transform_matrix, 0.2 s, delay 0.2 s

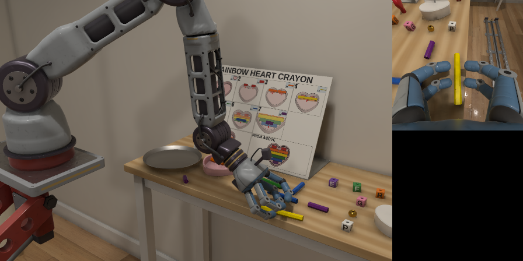R 568 -537 18, 9 -77 -63, -99 -12 1, 22, tips 18 -19 131, 18 19 131, -18 19 131, -18 -19 131. Base. Camera -235 -923 535, 73 59 -33, 62 -78 -3
matrix: 0.080 -0.993 0.087 0.568 -0.623 -0.118 -0.773 -0.537 0.778 0.008 -0.628 0.018; gripper: 0.022; thumb: 0.018 -0.019 0.131; index: 0.018 0.019 0.131; middle: -0.018 0.019 0.131; ring: -0.018 -0.019 0.131
base: 0.000 0.000 0.000

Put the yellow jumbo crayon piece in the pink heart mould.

matrix: 0.080 -0.993 0.087 0.568 -0.624 -0.118 -0.773 -0.536 0.778 0.008 -0.629 0.016; gripper: 0.013; thumb: 0.018 -0.014 0.131; index: 0.018 0.014 0.131; middle: -0.018 0.014 0.131; ring: -0.018 -0.014 0.131
